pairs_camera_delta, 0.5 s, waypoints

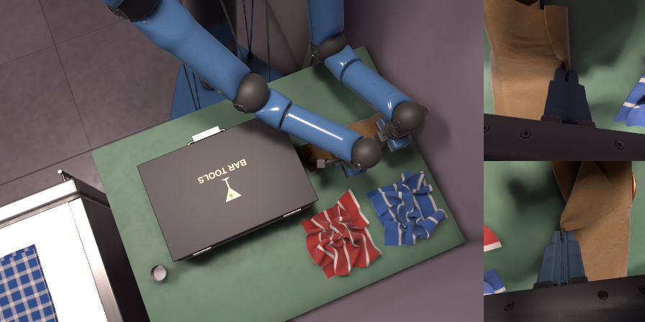R 287 1 1318, -7 9 99, -38 -92 6, 2. L 414 -54 1331, 1 25 97, 39 89 -23, 2. Base. Camera 1339, 0 -22 -97

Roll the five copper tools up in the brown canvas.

R: position x=+6 y=+19 z=+18 rotation rx=+1.5 ry=-0.1 rz=+0.0 grip=-2 | L: position x=+6 y=+21 z=+19 rotation rx=+2.4 ry=-1.3 rz=+0.3 grip=-2 | base forward=+0 left=+0 turn_left=+0.0
